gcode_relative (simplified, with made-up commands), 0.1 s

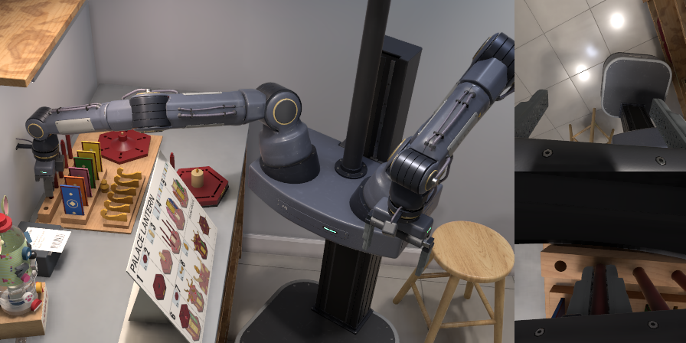R 461 -671 67, 4 -5 -100, -76 -65 0, 12. L 344 283 310, 0 0 -100, 0 -100 0, 110. Base. Camera 1337 581 1292, -66 -43 -62, -58 82 5

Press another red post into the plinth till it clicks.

T1 G91 G1 X0.0 Y0.0 Z9.0 A0.0 B0.0 C0.0 S0.2
